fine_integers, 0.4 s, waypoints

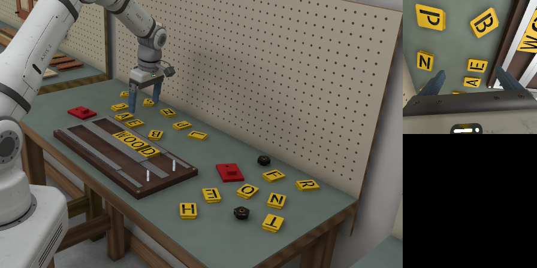R 650 -194 76, 6 12 -99, -87 49 0, 103. Base. Camera -721 -470 651, 90 6 -43, 9 -99 6
65046,-19381,7589,-15322,26105,1055,10328,0,0,0

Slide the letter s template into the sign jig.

77082,-16189,6894,-4737,28814,498,10326,37,0,0
